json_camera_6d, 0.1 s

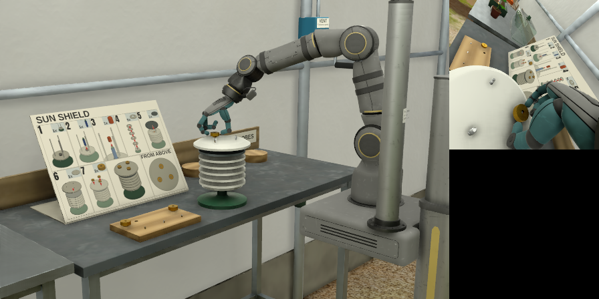R -28 -39 1661, 1 97 23, -99 4 -11, 19, tips 14 17 90, 14 61 91, 5 36 62. Base. Camera 1355, 0 -98 -22
{"arm": {"position": [-0.028, -0.039, 1.661], "rotation": [0.115, 0.225, -0.968, -0.993, 0.037, -0.109], "gripper": 0.019, "thumb": [0.014, 0.017, 0.090], "index": [0.014, 0.061, 0.091], "middle": [0.005, 0.036, 0.062]}, "base": [0.000, 0.000, 0.000]}

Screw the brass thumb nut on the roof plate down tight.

{"arm": {"position": [-0.031, -0.040, 1.659], "rotation": [0.640, 0.171, -0.749, -0.768, 0.142, -0.624], "gripper": 0.012, "thumb": [0.014, 0.022, 0.090], "index": [0.014, 0.056, 0.091], "middle": [0.005, 0.036, 0.062]}, "base": [0.000, 0.000, 0.000]}
